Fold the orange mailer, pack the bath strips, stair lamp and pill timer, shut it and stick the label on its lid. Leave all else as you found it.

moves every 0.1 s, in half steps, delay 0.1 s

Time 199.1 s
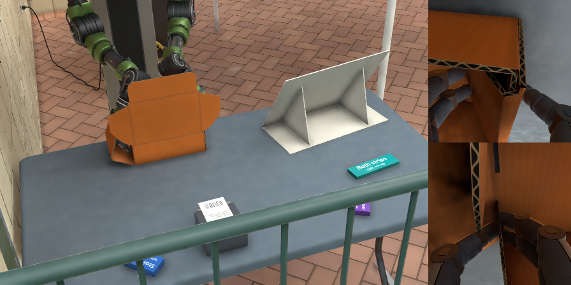C535 R415777644513596476595495530000t500493645i512506646m488507646e373703729 L468777672500592461597510524048t500522646i512453646m488461647e455709774

L506514501t500496498i500505500m500505499
Lt500492497i500509500m500509499
L502504501t500490497i500510500m500510499
Lt500492497
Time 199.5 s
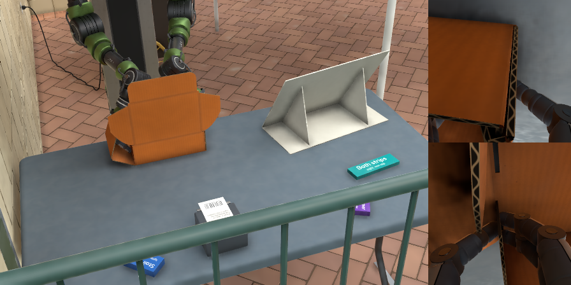C535 R415777644513596476595495530000t500493645i512506646m488507646e373703729 L469780672501591458597510523041t500518644i512457646m488463646e455709776

Lt500490497i500507500m500509499
Lt500490497m500508498
Lt500490498i500505500m500508499
Lt500490497i500505499
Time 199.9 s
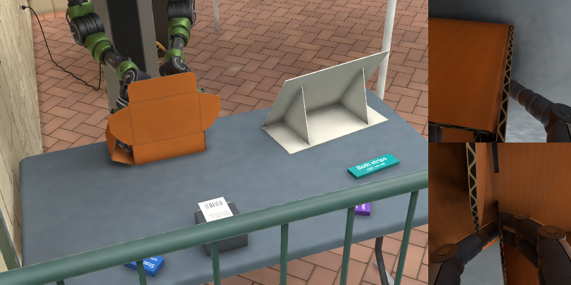C535 R415777644513596476595495530000t500493645i512506646m488506645e373703729 L469780672502591458597509523031t500514643i512464647m488469646e455709776

Lt500490497
hold
Li500501500
Lt500487494i500504499m500508498
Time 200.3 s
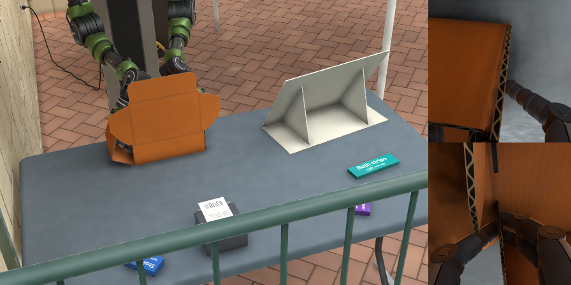C535 R415777644513596476595495530000t500493645i512506646m488506645e373703729 L470780673502591458597509524026t500513644i512468646m488472646e455709776

L497498498498498499500t500478488i500513497m500516495
L498500496t500474485i500516496m500519494
L498500496499498497500t500474486i500516497m500518495
L498498496498500499500t500475487i500514498
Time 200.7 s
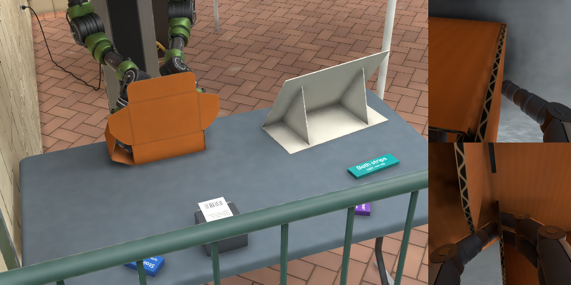C535 R415777644513596476595495530000t500493645i512506646m488506645e373703729 L470781673502591458597509524013t500507641i512474644m488481643e455709776

L498496496497504505500
L498496496494508513500t500476486m500513496
L498496496493510519500t500476486i500508499m500516495
L498496496492512521500
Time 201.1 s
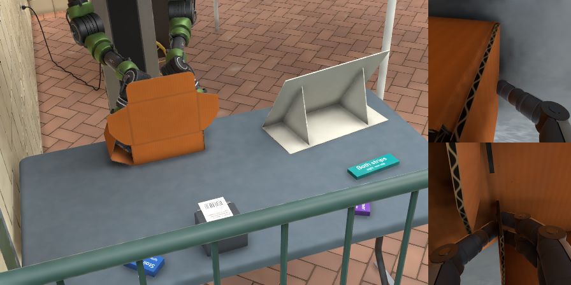C535 R415777644513596476595495530000t500493645i512507647m488506645e373703729 L471781673499590457597512523004t500503642i512481643m488483644e456709777

L498494496491512523500
L497494498492510521500
L497494498494508517500
hold
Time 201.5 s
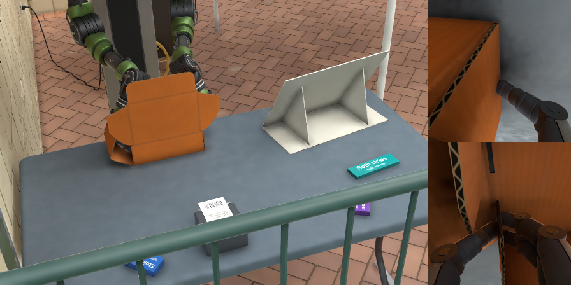C535 R414777644513596476595495530000t500493645i512507646m488506645e373703729 L471781673488588455596522518004t500504643i512481644m488483645e456710779

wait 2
Rt500525486i500474485m500481490
Rt500512495i500487494m500491496
Rt500499500i500500501m500501500
Rt500498500i500501500m500502500
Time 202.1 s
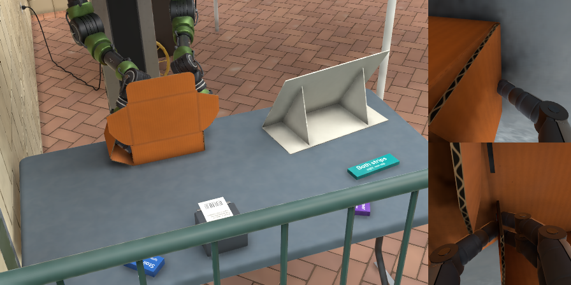C535 R415777644513596476595495530000t500492645i512507647m488506646e373703729 L471781673486588455596524518004t500504643i512482644m488484645e457710779

Rt500497500i500502500m500503500
Rt500497500i500503499m500504500 Lt500474483i500507498m500517492
Rt500493499i500507499m500507500 L500496504t500477485i500505499m500515493
Rt500493500i500509500m500506501 L500496504497504505500t500475484i500507499m500517492
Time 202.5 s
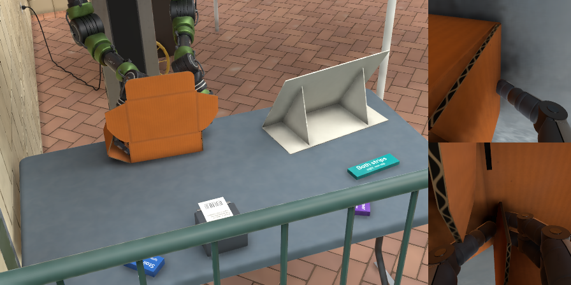C535 R414778644512596477595495530005t500488646i512510646m488510645e373703729 L470780672485588454595525516004t500503643i512482644m488482646e457710780

Rt500493500i500509500m500505501 Lt500476484m500518492
Lt500481489i500502500m500514494
Rt500495501i500503500 Lt500483490i500501500m500513494
Ri500499500 Lt500480488i500504499m500516493
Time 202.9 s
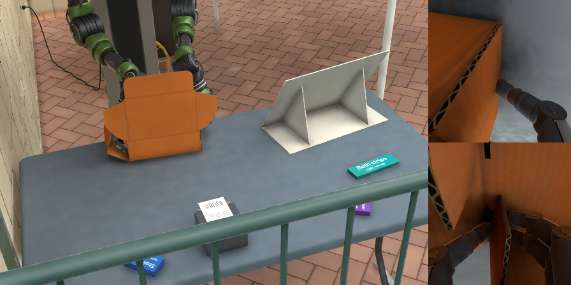C535 R414778644512596477595495530016t500483644i512519646m488515646e373703729 L470780672484587454595526515005t500502643i512481644m488481646e457710780

Ri500497500 Lt500479486i500506498m500517492
Lt500476484i500509497m500520491
R499498502t500496502i500498501
R495472509 Li500508498
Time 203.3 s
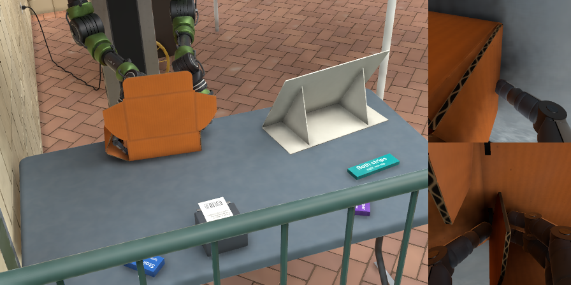C535 R414778644512596477595495530016t500483644i512516646m488515646e373703729 L470780672484587454595526515004t500502643i512481644m488481646e457710780

R489434517
R484400526
R485384531t500500501
R518406532505498496500t500503499
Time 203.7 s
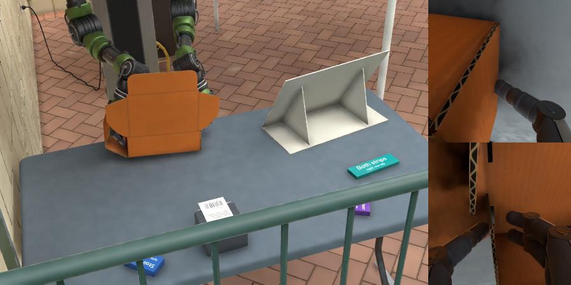C535 R413767647513596476595495530019t500479646i512516647m488515646e370705733 L470780673483587454595527515004t500501642i512480644m488481646e457710781

R564444533511496490500
R603478531516492486500t500503499 Lt500476484i500512497m500524490
R623494529519492484500t500503499 Lt500479487i500509498m500521492
R626498531523490481500 Lt500483491i500505499m500517494
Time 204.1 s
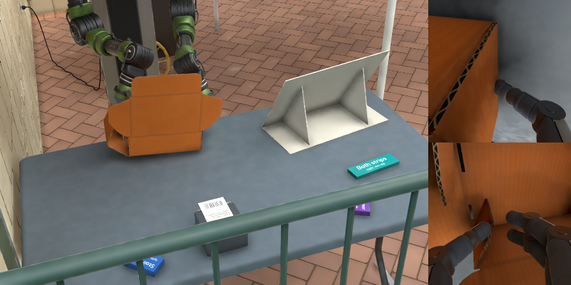C535 R424758652518597483594488532017t500482646i512516647m488515646e372705733 L470780673482587454595527515003t500501642i512480644m488481645e457710781

R628498532527490479500
R628496532528488482500t500500501
R629496531526488488500t500499500 Lt500481488i500507498m500520492
R629496531524488496500t500499500 Lt500480487i500509498
